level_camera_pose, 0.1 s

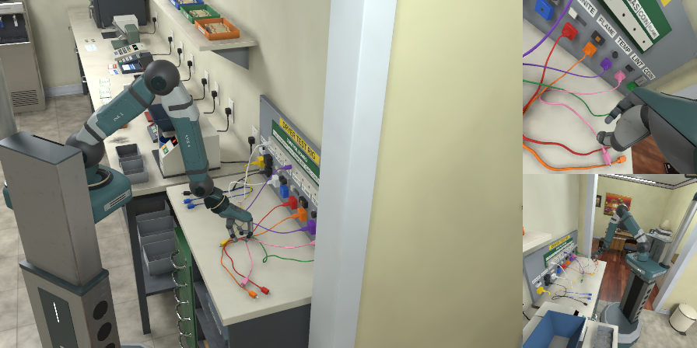R -61 1075 1457, 3 100 -8, 100 -2 5, 9, tips 15 30 124, 15 63 125, 6 43 73. Base. Camera 2007, 0 50 87, 100 0 0
R485769614503600492600498505009t500500500i500500500m500500500 B500500500

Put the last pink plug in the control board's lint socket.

R484769603503600499599497484008t500499501i500501501m500500501
